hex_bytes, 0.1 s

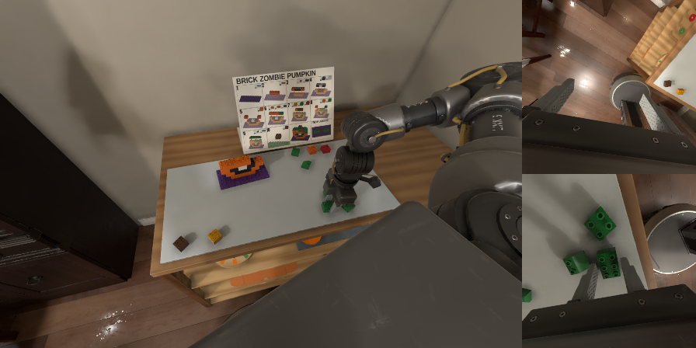R 234 575 354, 0 100 0, 9 0 -100, 39. L -573 239 105, 0 100 0, 87 0 50, 110. Base. Head -30 50. Camera 614, 0 77 64, 100 0 0

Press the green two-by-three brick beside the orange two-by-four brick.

8037FC839800800800A5D800800800800800800000800800800800800
